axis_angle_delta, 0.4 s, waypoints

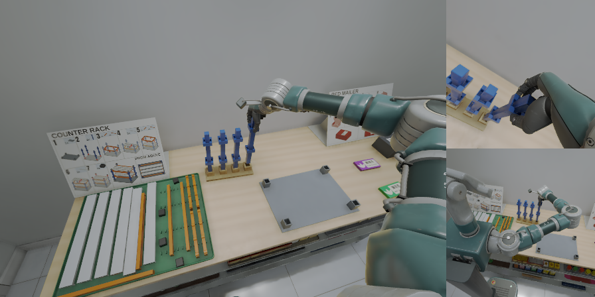R 647 -288 1149, 0 0 -100, 100 -8 0, 32, tips 15 23 124, 23 70 125, 6 70 125, -9 41 58, -21 41 52. Base. Head -15 46. Camera 132 -26 1604, 67 -17 -72, -25 -97 0

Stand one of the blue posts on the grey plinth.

position: -0.1 -0.6 0.0; rotation: 0.02 0.21 -0.98 1.0; gripper: 1.7; thumb: 0.4 3.7 -1.5; index: -0.2 -2.0 -0.6; middle: -0.1 -1.9 -0.7; ring: -0.1 0.1 -0.1; little: 0.0 0.1 -0.2
base: 0.0 0.0 0.0
